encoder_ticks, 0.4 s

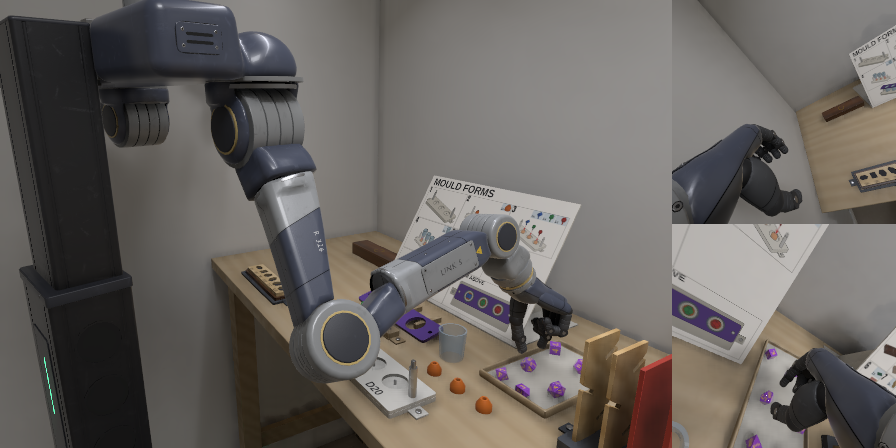R joints 91 35 -75 95 24 -67 17, 454 -454 58, 0 -1 -100, 90 -44 0, 13, tips 15 27 125, 15 67 125, 6 44 74, -10 40 66, -21 39 60. L joints 95 104 -49 101 106 -90 15, 383 379 452, 0 -2 -100, -100 3 0, 54, tips 15 -12 124, 21 -81 126, 4 -82 125, -13 -82 122, -28 -84 109. Torso joints 630. Base. Camera -291 -759 469, 66 70 -26, 73 -69 -1
3080,2448,1194,3132,2323,1281,2238,13,15,27,125,15,67,125,6,44,74,-10,40,66,-21,39,60,3127,3230,1496,3195,3255,1026,2224,54,15,-12,124,21,-81,126,4,-82,125,-13,-82,122,-28,-84,109,630,0,0,2048

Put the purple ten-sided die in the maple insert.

3094,2452,1173,3120,2351,1310,2210,13,15,27,125,14,67,126,7,43,74,-10,41,66,-20,39,60,3127,3230,1496,3194,3255,1025,2224,55,15,-12,124,21,-81,126,4,-82,125,-13,-82,122,-28,-84,109,630,0,0,2048
